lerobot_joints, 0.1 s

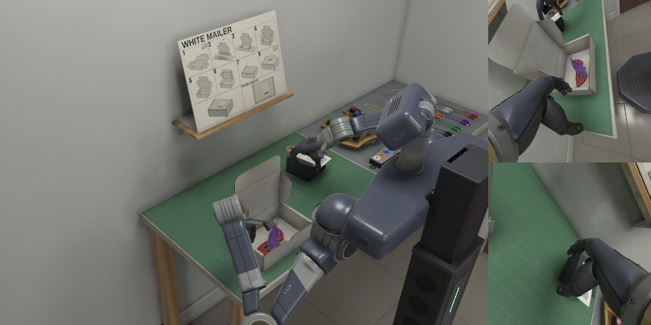R joints 51 97 -90 115 60 -69 54, 488 -163 879, 8 -16 -98, 96 26 3, 71, tips 15 3 124, 24 90 125, 6 90 125, -10 41 66, -21 39 59. L joints 87 65 -60 118 98 -100 -32, 330 287 890, -5 7 -100, -50 86 9, 74, tips 15 -2 124, 24 -91 125, 7 -91 125, -10 -41 66, -22 -39 60. Torso joints 442. Base. Camera -440 1017 1952, 59 -56 -58, -68 -73 1
{"right_j1.pos": 50.8, "right_j2.pos": 97.5, "right_j3.pos": -90.0, "right_j4.pos": 115.1, "right_j5.pos": 59.8, "right_j6.pos": -69.4, "right_j7.pos": 53.7, "right_grip.pos": 74, "right_thumb_x.pos": 14.6, "right_thumb_y.pos": 3.3, "right_thumb_z.pos": 124.5, "right_index_x.pos": 24.2, "right_index_y.pos": 89.7, "right_index_z.pos": 124.9, "right_middle_x.pos": 6.3, "right_middle_y.pos": 89.5, "right_middle_z.pos": 125.0, "right_ring_x.pos": -10.0, "right_ring_y.pos": 40.6, "right_ring_z.pos": 65.9, "right_little_x.pos": -21.2, "right_little_y.pos": 39.0, "right_little_z.pos": 59.4, "left_j1.pos": 86.9, "left_j2.pos": 64.6, "left_j3.pos": -60.4, "left_j4.pos": 117.9, "left_j5.pos": 98.0, "left_j6.pos": -100.3, "left_j7.pos": -31.5, "left_grip.pos": 77, "left_thumb_x.pos": 15.2, "left_thumb_y.pos": -2.3, "left_thumb_z.pos": 123.9, "left_index_x.pos": 23.8, "left_index_y.pos": -90.9, "left_index_z.pos": 125.1, "left_middle_x.pos": 6.6, "left_middle_y.pos": -90.9, "left_middle_z.pos": 124.7, "left_ring_x.pos": -9.5, "left_ring_y.pos": -40.6, "left_ring_z.pos": 65.6, "left_little_x.pos": -21.6, "left_little_y.pos": -38.8, "left_little_z.pos": 59.7, "t1.pos": 441.8, "forward.pos": 0.0, "left.pos": 0.0, "turn_left.pos": 0.0}

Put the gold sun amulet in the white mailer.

{"right_j1.pos": 53.4, "right_j2.pos": 96.2, "right_j3.pos": -89.7, "right_j4.pos": 106.1, "right_j5.pos": 63.0, "right_j6.pos": -65.2, "right_j7.pos": 46.2, "right_grip.pos": 74, "right_thumb_x.pos": 15.1, "right_thumb_y.pos": 3.2, "right_thumb_z.pos": 124.5, "right_index_x.pos": 24.1, "right_index_y.pos": 89.8, "right_index_z.pos": 124.9, "right_middle_x.pos": 6.3, "right_middle_y.pos": 89.7, "right_middle_z.pos": 125.0, "right_ring_x.pos": -10.1, "right_ring_y.pos": 40.6, "right_ring_z.pos": 65.4, "right_little_x.pos": -21.6, "right_little_y.pos": 39.1, "right_little_z.pos": 58.8, "left_j1.pos": 86.7, "left_j2.pos": 65.0, "left_j3.pos": -60.1, "left_j4.pos": 117.8, "left_j5.pos": 98.4, "left_j6.pos": -100.4, "left_j7.pos": -31.3, "left_grip.pos": 77, "left_thumb_x.pos": 15.2, "left_thumb_y.pos": -2.6, "left_thumb_z.pos": 123.9, "left_index_x.pos": 24.0, "left_index_y.pos": -90.9, "left_index_z.pos": 124.9, "left_middle_x.pos": 6.6, "left_middle_y.pos": -91.0, "left_middle_z.pos": 124.7, "left_ring_x.pos": -9.5, "left_ring_y.pos": -40.7, "left_ring_z.pos": 65.1, "left_little_x.pos": -21.1, "left_little_y.pos": -39.2, "left_little_z.pos": 59.5, "t1.pos": 439.4, "forward.pos": 0.1, "left.pos": 0.0, "turn_left.pos": 0.0}
